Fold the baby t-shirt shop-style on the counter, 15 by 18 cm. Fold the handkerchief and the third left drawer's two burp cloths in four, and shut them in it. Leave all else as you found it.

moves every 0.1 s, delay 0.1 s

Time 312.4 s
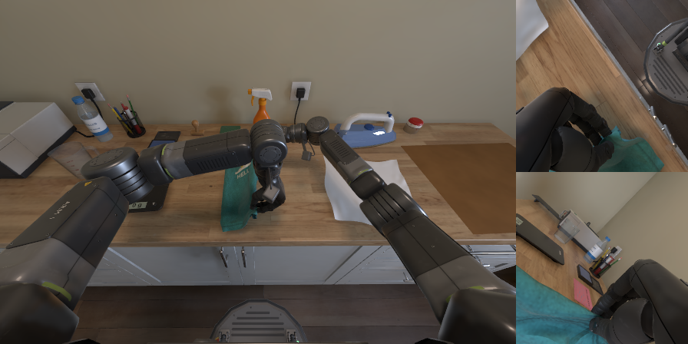C548 R497617384443580520420441507000t513537625i518552626m503551627r488547622l472549609e570593304 L497617322442582500418442497000t516458623i520443625m504445625r487449621l473447609e429574313 E500548

R515511498 L515512499
R515511499501500500500 L515512499
R515512499 L514511499
R514510499 L513510499
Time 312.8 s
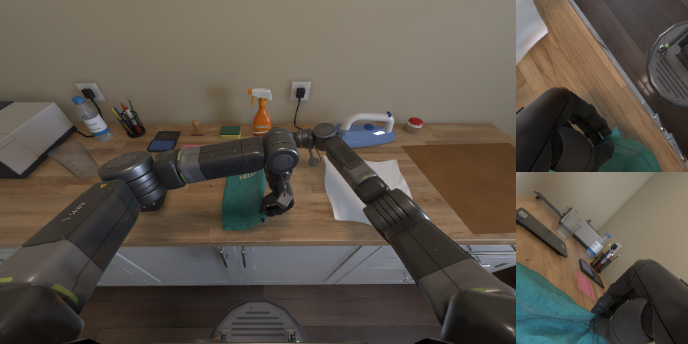C548 R503622384443579521420440507000t513537625i518552626m503551627r488547622l472549609e572595302 L503622322442582500418442497000t516458623i520443625m504445625r487449621l473447609e435576313 E500548

R512509498501501500500 L512509499500500499500
R509507498 L510507499
R507505498e504499500 L507504499
R503501499e502497502 L503502498
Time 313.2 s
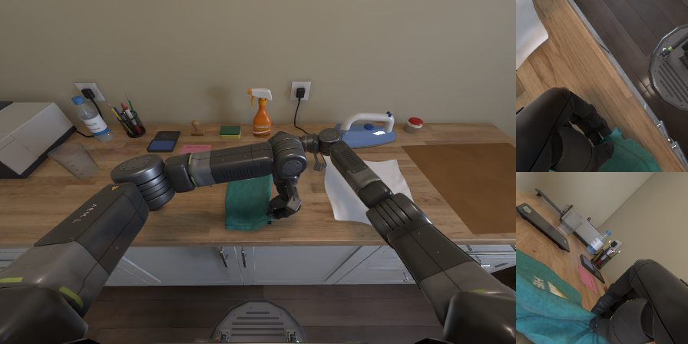C548 R507625384443579522420440507000t513537625i518552626m503551627r488547622l472549609e574596301 L507625322443582500418443497000t516458623i520443625m504445625r487449621l473447609e439578313 E500548

hold
hold
hold
R499499499
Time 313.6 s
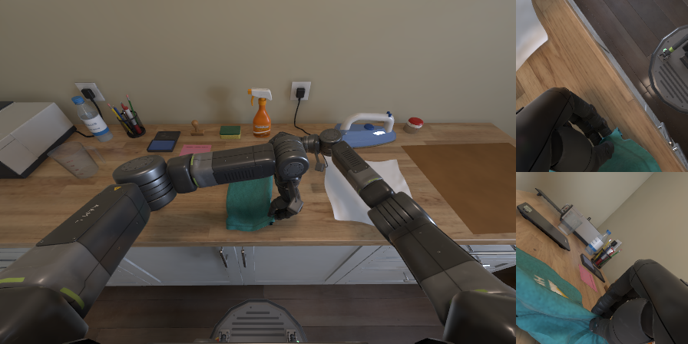C548 R508625384443579522420440507000t513537625i518552626m503551627r488547622l472549609e574595301 L508625322443582500418443497000t516458623i520443625m504445625r487449621l473447609e439578313 E500548

hold
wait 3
L498498499
hold
hold
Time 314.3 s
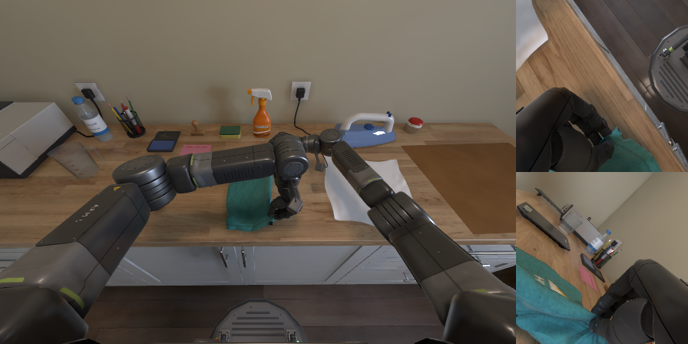C548 R508625384443579522420440507000t513537625i518552626m503551627r488547622l472549609e574595301 L507625322443582500418443497000t516458623i520443625m504445625r487449621l473447609e439578313 E500548

hold
R502501499 L501502500
R504503499501500500500 L504505500
R508507499 L508508499
R511508499501501500500 L512509499
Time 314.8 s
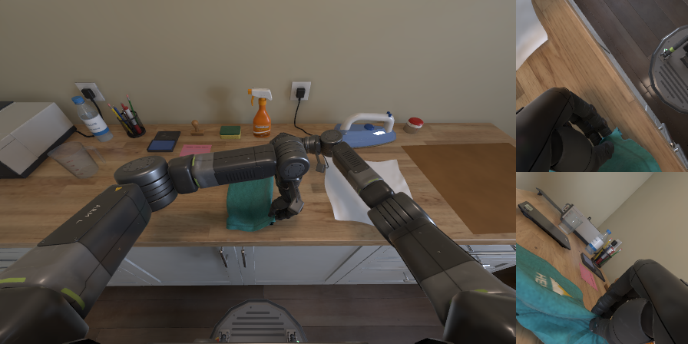C548 R509627384443579523420440507000t513537625i518552626m503551627r488547622l472549609e574596301 L509627322443582500418443497000t516458623i520443625m504445625r487449621l473447609e440578313 E500548

R514510499501501500500 L515510499
R516510498502501500500 L516511500
R517510498 L517511499
R518509499502501500500 L517510499e518496500
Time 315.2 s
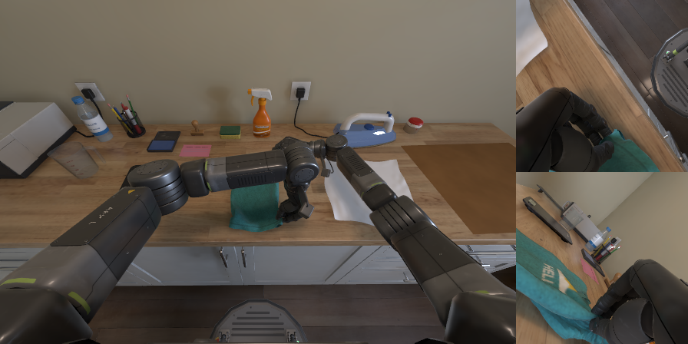C548 R516632384443578525420440507000t513537625i518552626m503551627r488547622l472549609e576597299 L516632322443582500418443497000t516458623i520443625m504445625r487449621l473447609e447580312 E500548

R516508499 L517508499501500500500e517490502
R514507499 L515507500e516492501
R511506499 L511506499
R507503499 L507504499
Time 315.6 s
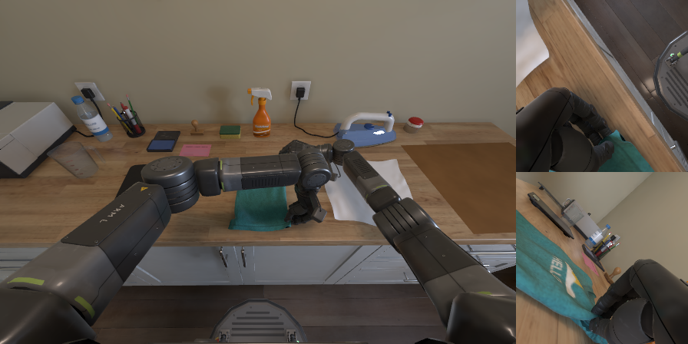C548 R522635384443578526420440506000t513537625i518552626m503551627r488547622l472549609e577597299 L522635323442582500418442497000t516458623i520443625m504445625r487449621l473447609e453578312 E500548

R503501499 L503502499
hold
hold
R499499498
hold
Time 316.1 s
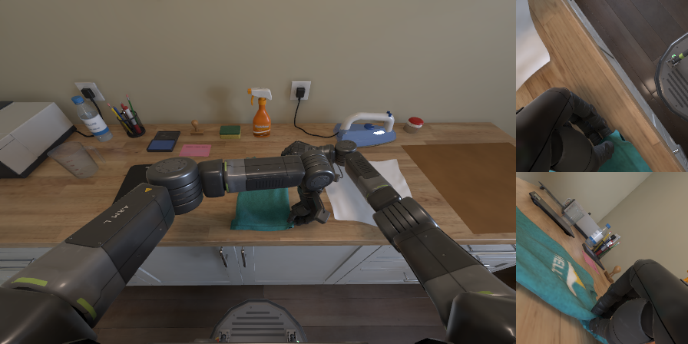C548 R523635384443578526420440506000t513537625i518552626m503551627r488547622l472549609e577597299 L523636323442582501418443497000t516458623i520443625m504445625r487449621l473447609e455578312 E500548

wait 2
Rt504523491i502487495m501493496r500502500l500502501 Lt501487495i500510497m500503499r500499500l500498500
Rt503510496i502497499m501502498r499509501l498507501 Lt500498499i500502499m500498500r500493501l499494500
Rt502496499i502511500m500512499r500514501l499516501 Lt499510501i500494500m500491500r500487500l498488500
Rt501490499i501514499m500514499r500517501l500518500 Lt499514501i500491500m500490500r501490499l500491500
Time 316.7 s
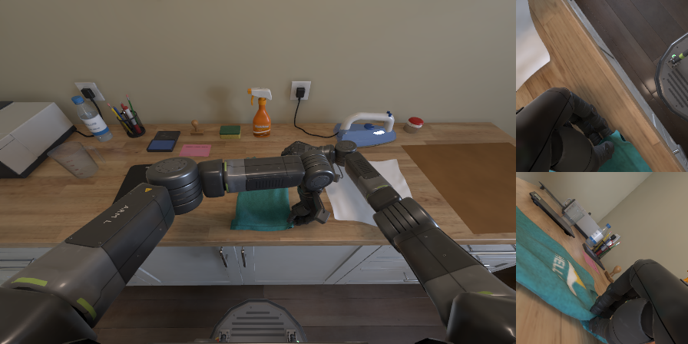C548 R523636384443578526420440506001t514538625i520552626m504554626r487552622l471553610e577597299 L523636323442582501418443497002t516459623i521442625m504443625r487445622l472443609e454578312 E500548

Rt500487500i501515499m500512500r500511499l501512499 Lt499514502i500491501m500491501r500491500l500492500
Rt500492501i501508500m500505500r500507499l501506499 Lt500507501i500495500m500496500l501494500
Ri500502500 Li500499500m500499500
Rl501501500 Lr500499500
